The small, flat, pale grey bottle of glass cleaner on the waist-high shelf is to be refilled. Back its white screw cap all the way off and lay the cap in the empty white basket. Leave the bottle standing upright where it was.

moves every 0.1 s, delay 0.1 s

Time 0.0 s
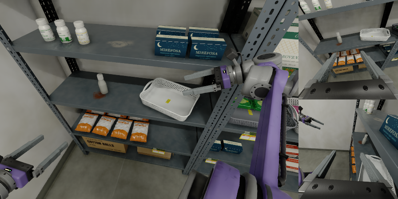C545 R531587355413544521523500597080e526558257 L419611312520537591597507475080e483561191

hold
R497502502 L500500500501501504500
R493505505502500501500 L500500500502504510500
R486510510503501502500 L500500500504507517500
R479515515504502503500 L500500500505510525500
R471519520506503504500 L500500500507512531500
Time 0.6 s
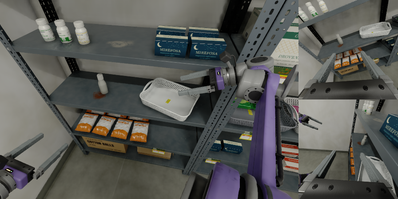C545 R527591358412542523524498597080e526558256 L419611312520537591591527469080e483561191

R466523523507504504500 L500500500508514534500
R462526526506505505500 L500500500508515535500
R460527527505506506500 L499500500507515535500
R460526528505506506500 L500500500508514536500
R460525528505507506500 L500500500508514536500
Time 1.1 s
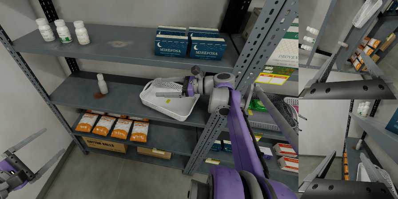C545 R505605373411529535533490594080e528558257 L419611312520537591539582458080e483561190

R461525528503508506500 L500500500508515536500
R461525529502508505500 L500500500508515536500
R460525530502508505500 L500500500508514536500
R461525531501509505500 L500500500508514536500
R461525531500509504500 L500500500508515536500
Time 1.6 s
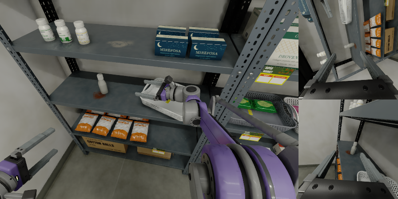C545 R485617387414519547546490588080e530558266 L419611311520537591475592469080e483561190

R461525531499509503500 L500500500508515536500
R461526531499509503500 L500500501508514535500
R462526531499509503500 L500500501508514535500
R462526531499509502500 L500500500508515536500
R462527530499509502500 L500500500508515536500
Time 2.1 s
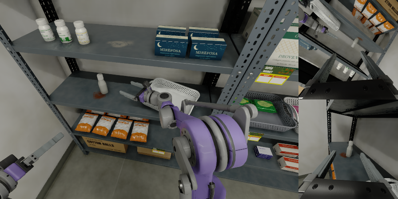C545 R462632405422514561561495579080e525565287 L419611312521536591414551499080e483560191

R462527530499509502500 L500500500508514536500
R462528530499510501500 L500500500508514536500
R462528529498510501500 L500500500508514536500
R462528527498510501500 L499500500508514536500
R463529527499511501500 L500500500508515536500
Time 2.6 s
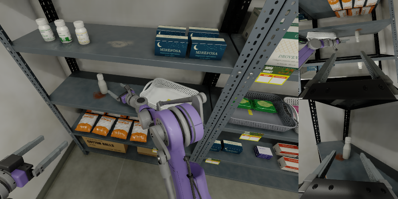C545 R444646420432513572573498568080e516574300 L419611312520536591403492525080e483561190

R464529526499511500500 L500500500508515536500
R467526524499511500500 L500500500508514536500
R472522520500510501500 L500500500508514536500
R480517514500508500500 L500500499507513531500
R487512510500505500500 L500500500505510523500
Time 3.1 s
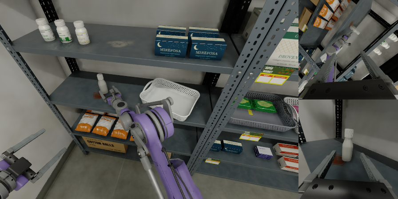C545 R426660433448513584585500552080e500592312 L419611312521537591444429542080e483561191

R493506506500503500500 L500500500503506514500
R497502502 L501500500501502506500
hold
hold
R500500501 L500500500500500500500
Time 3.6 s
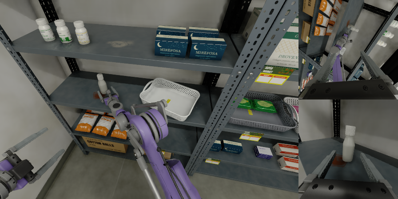C545 R424662435450513586587500550080e498595313 L419611312520537591456421542080e483561190

R498501504 L501501503499502501500
R496502509500499500500 L502503507498504503500
R492504517 L503504512496507506500
R488505523500499500500 L505506517494510508500
R485505526500499500500 L506507520493513510500
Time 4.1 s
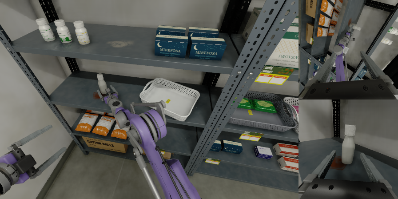C545 R420663441449513585586500551080e497600316 L420613316526544586467420551080e477559194

R485505527 L507508521493514511500
R487504523 L506508519493513510500
R489503518 L505507517493511509500
R492502513 L504505513495509507500
R494501509 L503503508497506504500
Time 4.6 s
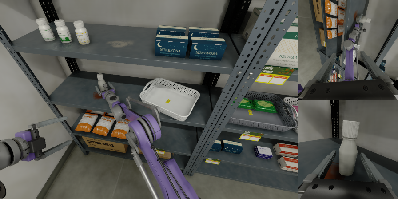C545 R414665452449513585586500552080e494611320 L423616326534558574492424564080e467557200

R497500505 L501502504
R499500501
hold
R500500499500500500460
R500500500500500500460
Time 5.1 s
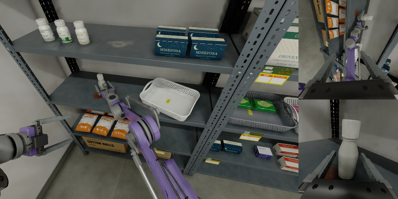C545 R413665454449513585586500552080e494614322 L424617327536560571496425566080e464557203

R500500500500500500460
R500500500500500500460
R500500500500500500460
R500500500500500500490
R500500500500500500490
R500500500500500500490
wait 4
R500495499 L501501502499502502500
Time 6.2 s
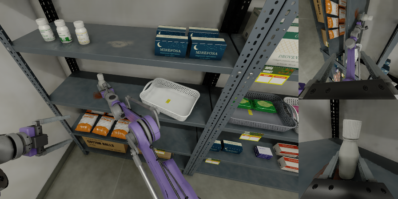C545 R413666454449513585586500552049e494614321 L424617327536560572496425565080e465557203

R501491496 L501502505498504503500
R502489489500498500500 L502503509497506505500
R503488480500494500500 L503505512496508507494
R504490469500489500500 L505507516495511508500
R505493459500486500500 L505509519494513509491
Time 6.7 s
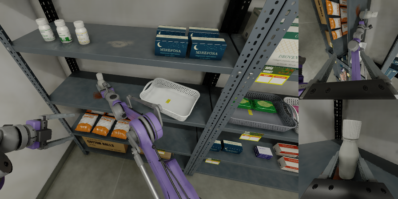C545 R414660445442513580581500559051e497603318 L425619333538568563513429570074e459557209

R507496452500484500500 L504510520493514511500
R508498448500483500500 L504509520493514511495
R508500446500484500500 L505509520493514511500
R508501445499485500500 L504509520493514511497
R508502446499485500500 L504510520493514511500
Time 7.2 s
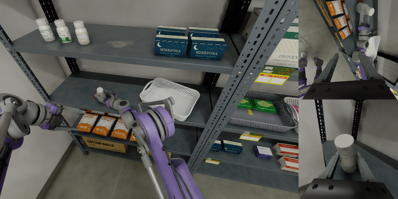C545 R418659417422513561561500579052e504588311 L427625343536583542544445570060e451560224

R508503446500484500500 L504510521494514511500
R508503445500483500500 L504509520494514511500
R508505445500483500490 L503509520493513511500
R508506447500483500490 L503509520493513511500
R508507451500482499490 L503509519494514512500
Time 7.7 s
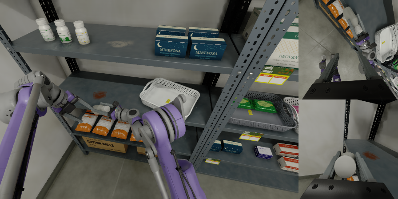C545 R422661391409513538539500592048e508583307 L429629353528593525569463562060e447566238

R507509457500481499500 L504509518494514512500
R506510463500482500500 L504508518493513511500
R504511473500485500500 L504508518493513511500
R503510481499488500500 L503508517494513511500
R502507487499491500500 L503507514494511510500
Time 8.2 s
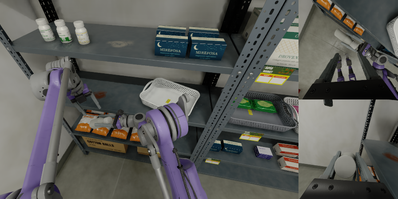C545 R425665371401513510510500600048e510583308 L431634363511599508588486545060e447577256

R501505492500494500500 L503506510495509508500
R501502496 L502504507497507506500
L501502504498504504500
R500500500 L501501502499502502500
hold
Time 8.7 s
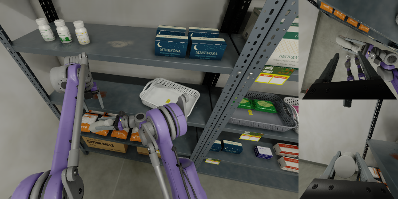C545 R426667368401513503503500600048e510585310 L432636368500600500594500533060e449586267

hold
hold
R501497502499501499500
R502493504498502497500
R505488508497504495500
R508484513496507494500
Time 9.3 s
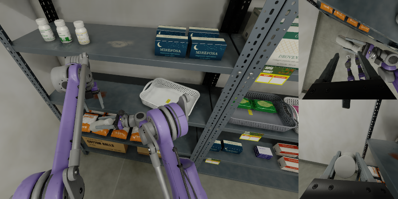C545 R426666369401515504504502600048e511583309 L432636368500600500594500533060e449586267

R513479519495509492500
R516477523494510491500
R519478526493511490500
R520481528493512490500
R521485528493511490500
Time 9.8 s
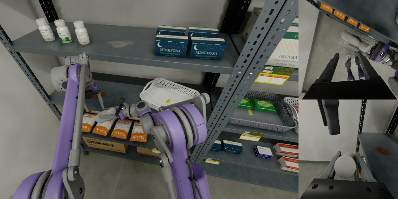C545 R435654381408534518523511597048e518570295 L432636368500600500594500533060e449586267

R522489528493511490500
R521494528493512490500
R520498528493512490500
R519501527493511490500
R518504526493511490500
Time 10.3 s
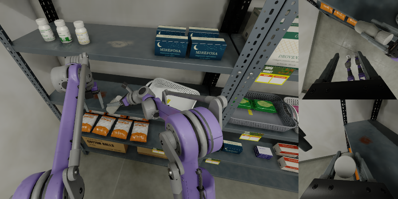C545 R445650394419551530543517589048e521568291 L432636368500600500594500533060e449586267

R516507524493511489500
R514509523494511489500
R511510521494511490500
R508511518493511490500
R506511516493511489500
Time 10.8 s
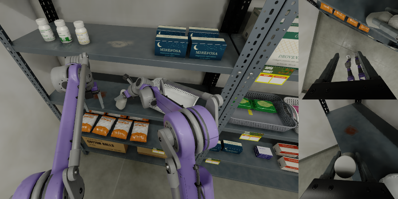C545 R454655408440571536565517574048e519570296 L432636368500600500594500533060e449586267

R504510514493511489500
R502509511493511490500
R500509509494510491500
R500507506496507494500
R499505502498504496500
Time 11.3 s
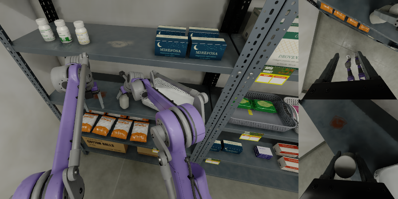C545 R455660414460584536579513559048e515574300 L432636368500600500594500533060e449586267

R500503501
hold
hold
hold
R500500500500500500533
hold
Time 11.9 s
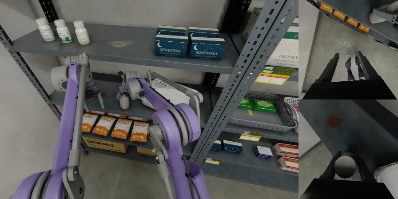C545 R455661415464586536582511556048e514575301 L432636368500600500594500533060e449586267

hold
hold
hold
hold
R500500500501499501500
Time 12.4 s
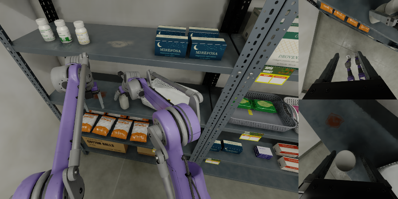C545 R455661415464586536582511556080e514575301 L432636368500600500594500533060e449586267

R500500500502499502500
R499500501505499504500
R498501501508499507500
R498501501510498509500
R499501502512497510500
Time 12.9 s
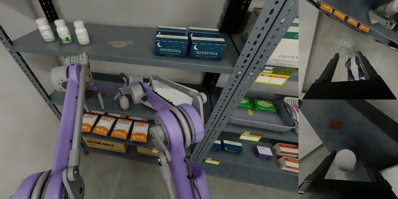C545 R454661416457579543580512559080e515574300 L432636368500600500594500533060e449586267

R499501502514498510500
R498502502515499510500
R499502501515499510500
R500502501515499510500
R500502501515501509500
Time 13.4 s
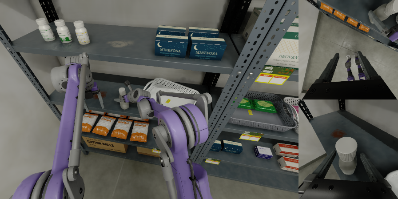C545 R454662416442556560576510564080e517573298 L432636368500600500594500533060e449586267

R500503501515502509500
R500503501516503509500
R502503501516504508500
R502504500514505506500
R502505500512506505500
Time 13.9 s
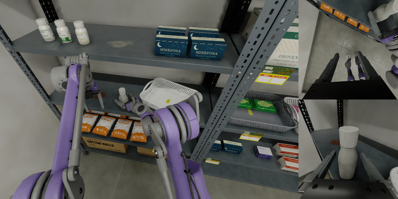C545 R455664417440524576579502561080e514579305 L432636368500600500594500533060e449586267

R501505499509505504500
R501504499506504503500
R501502500
R501501500501501500500
hold
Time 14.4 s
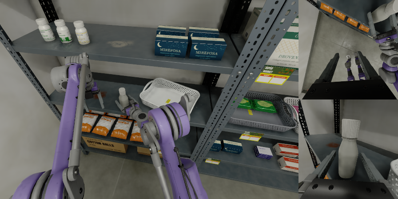C545 R455666417444514582582500557080e511583309 L432636368500600500594500533060e449586267

hold
hold
R499500500500498500500
R498500500500495500500
R498500500500495500500
R498500500500496500500
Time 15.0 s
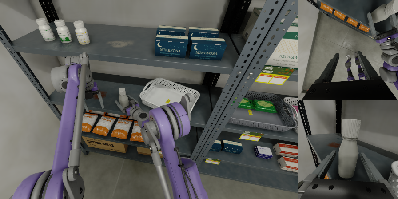C545 R455666417441514579580500560080e512583310 L432636368500600500594500533060e449586267

hold
hold
hold
R500499500500500500460
R500499500500500500460
R500500500500500500460
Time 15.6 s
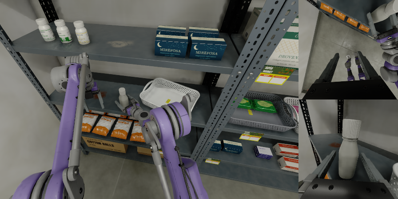C545 R454666416439514578578500562079e512584310 L432636368500600500594500533060e449586267

R500500500500500500460
R500500500500500500460
R500500500500500500490
R500498500500500500490
R499495499500500500490
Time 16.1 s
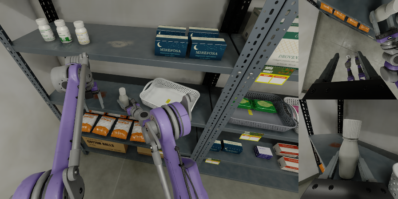C545 R454666416439514578578500562049e512583310 L432636368500600500594500533060e449586267

R497492495500499500500
R493490489500497500500
R489491483501493501500
R487495478501488501500
R485498474500485500500
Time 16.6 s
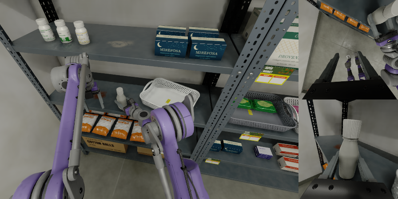C545 R450661410431513571572500570049e513580307 L432636368500600500594500533060e449586267

R482501471500484500500
R480503468500483500500
R479505466500482500500
R479507465500483500500
R480507465500483500500
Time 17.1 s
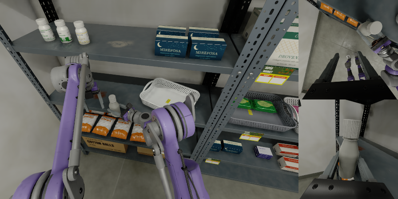C545 R441663394414513550550500587049e514580307 L432636368500600500594500533060e449586267

R480507466500483500500
R481507467499482500500
R483506469499483500500
R485504471500484500500
R487503475500485500500
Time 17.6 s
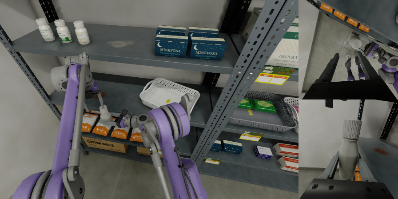C545 R430666376403513521521500598049e511583309 L432636368500600500594500533060e449586267

R489502481500487500500
R493501487500491500500
R496500491500494500500
R498499495500496500500
R499500498
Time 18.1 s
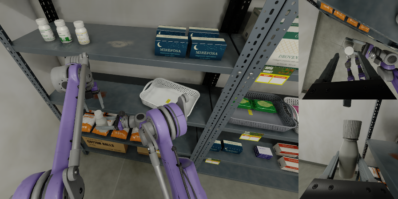C545 R426667368401513502502500600049e510585310 L432636368500600500594500533060e449586267

hold
hold
hold
L500503500
L500507500500500500494
L500514500
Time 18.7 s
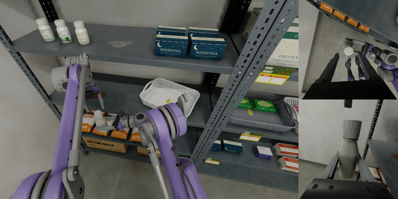C545 R426667368401513502502500600049e510585310 L432637368500600500594500533060e449586267

L500519501500500500492
L500521501
L500520500
L500515500
L500510500
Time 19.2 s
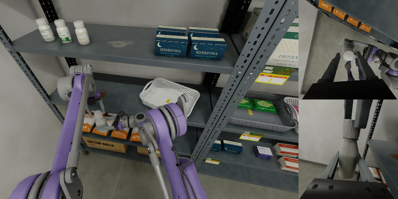C545 R426667368401513502502500600049e510585310 L432647368500600500594500533052e449585265

hold
hold
L500500500500499500460
L500500500500499500460
L500500500500500500460
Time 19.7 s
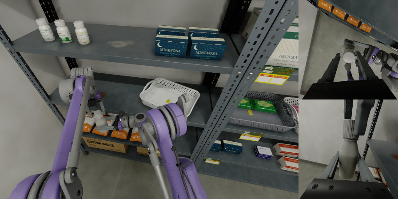C545 R426667368401513502502500600049e510585310 L432649368500600500594500534044e449585265

L500500500500500500460
R500499500 L500500500500500500490
L500500500500500500490
L500500500500500500490
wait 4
L500501500500491500500
R500500501500501500500 L500500500500481500500
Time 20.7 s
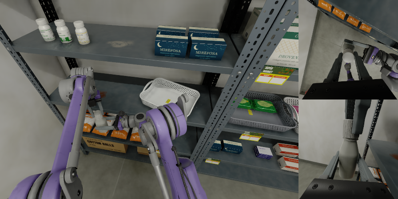C545 R426667368401513502502500600049e510585310 L432649368500600500594500535035e449585265

R500500501500503500500 L500500500500468500500
R500500501500505500500 L500500500500458500500
R500499501500506500500 L500500500500451500500
R500499501500506500500 L500500500500447500500
R500500501500506500500 L500500500500446500500
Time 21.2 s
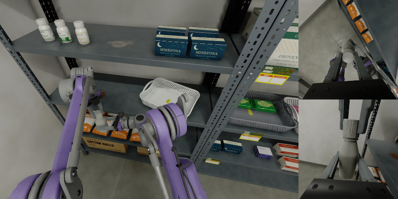C545 R426667368401513508508500600049e510584309 L432648368500600500549500587035e449585266

R500500501500506500500 L500500500500446500500
R500500501500506500500 L500500500501447500500
R500500501500506500500 L500500500501447500500
R500500501500507500500 L501500500500446500500
R500500502500507500500 L501500501500446500500
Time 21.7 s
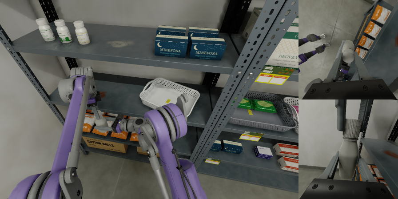C545 R426667369403513519519500598049e509582307 L432648368500600500453500588035e449585266

R500499502500508500500 L501500501501446500500
R500499501500508499500 L500500500501446500500
R500500501500508499500 L500500500501446500500
R501500502500508500500 L500500501501446500500
R501500502500508500500 L500500501501446500500
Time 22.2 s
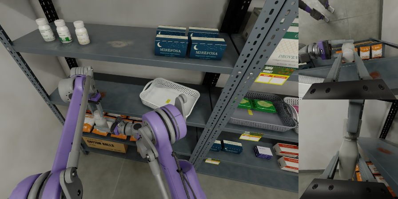C545 R426667370406513532532500595049e508581305 L432648368500600500401500517035e449585265

R501500501500508500500 L500500501500446500500
R501500501500508499500 L500500500501446500500
R501499501500508500500 L500500500501447500500
R501499501500508500500 L500500500501447500500
R501500502500508500500 L499500501500446500500
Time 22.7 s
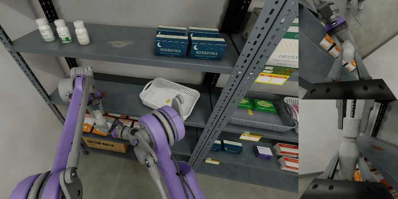C545 R427667371413513547547500588049e505579301 L433648368500600500440500420035e449585265

R501500502500507500500 L499500501500446500500
R501500501500507500500 L500500500500446500500
R501500501500507500500 L500500499500446500500
R501501501500506500500 L500500500500446500500
R501501501500505500500 L500500500500446500500
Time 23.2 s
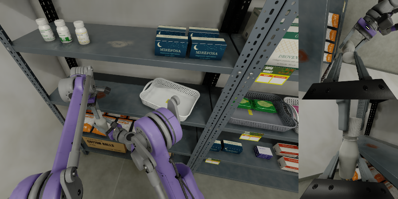C545 R427667372419513557558500582049e503579299 L433648368500600500526500403035e449585266

R501502501500505500500 L500499500500446500500
R501502501500505500500 L500499500500446500500
R500501501500504500500 L500498499500448500500
R500501501500503500500 L500498500500458500500
R500501501500502500500 L500498500500469500500
